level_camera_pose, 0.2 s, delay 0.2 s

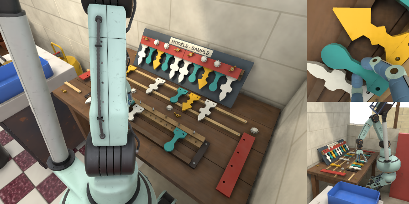R -161 627 595, -5 100 -6, 60 8 80, 68, tips 0 -95 140, 14 6 148, -14 7 148. Base. Camera 676, -1 71 70, 100 2 0
R460657399495600494560508580068t500500500i500500500m500500500 B500500500

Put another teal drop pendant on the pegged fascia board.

R460658399495600494562508578053i478499490m522498490
